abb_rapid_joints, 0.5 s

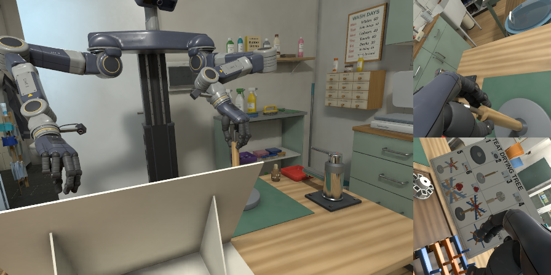R joints 68 95 -128 91 26 1 49, 545 -334 165, 34 -9 -94, 78 59 22, 46, tips 15 17 124, 24 77 125, 6 77 125, -10 40 66, -21 39 60. L joints 33 86 -104 102 48 -88 109, 505 157 199, 0 0 -100, -83 -56 0, 16, tips 15 -29 124, 24 -60 126, 6 -60 125, -10 -40 59, -21 -40 54. Torso joints 711. Base. Camera 1178 -178 402, -92 32 -23, 34 94 -5
T_ROB_R: MoveAbsJ [68.0,94.6,-128.0,91.1,25.6,0.9,48.8], vmax, fine, tool0;
T_ROB_R: g_MoveTo 45.7;
T_ROB_R: Set_thumb [14.9,16.5,124.3];
T_ROB_R: Set_index [23.6,77.2,125.2];
T_ROB_R: Set_middle [6.0,77.2,125.2];
T_ROB_R: Set_ring [-9.9,40.4,66.2];
T_ROB_R: Set_little [-21.4,39.2,59.5];
T_ROB_L: MoveAbsJ [32.7,86.2,-104.4,101.8,47.6,-88.1,109.4], vmax, fine, tool0;
T_ROB_L: g_MoveTo 15.5;
T_ROB_L: Set_thumb [14.6,-29.5,124.3];
T_ROB_L: Set_index [24.1,-60.2,125.7];
T_ROB_L: Set_middle [5.6,-59.9,125.0];
T_ROB_L: Set_ring [-9.7,-40.3,59.3];
T_ROB_L: Set_little [-21.2,-40.1,53.5];
Set_torso [711.2];
Set_base [0.0,0.0,0.0];

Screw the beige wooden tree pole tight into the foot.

T_ROB_R: MoveAbsJ [67.9,95.5,-128.1,91.5,25.9,1.0,49.1], vmax, fine, tool0;
T_ROB_R: g_MoveTo 45.8;
T_ROB_R: Set_thumb [15.1,16.4,124.3];
T_ROB_R: Set_index [23.6,77.3,125.2];
T_ROB_R: Set_middle [6.0,77.3,125.2];
T_ROB_R: Set_ring [-10.0,40.4,66.3];
T_ROB_R: Set_little [-21.1,39.3,59.6];
T_ROB_L: MoveAbsJ [50.2,94.1,-110.5,105.4,58.4,-41.7,52.6], vmax, fine, tool0;
T_ROB_L: g_MoveTo 0.3;
T_ROB_L: Set_thumb [18.7,-59.1,112.8];
T_ROB_L: Set_index [20.5,-43.0,118.7];
T_ROB_L: Set_middle [5.3,-46.3,118.9];
T_ROB_L: Set_ring [-10.7,-42.2,56.6];
T_ROB_L: Set_little [-21.2,-41.1,51.7];
Set_torso [707.2];
Set_base [0.1,0.1,0.0];
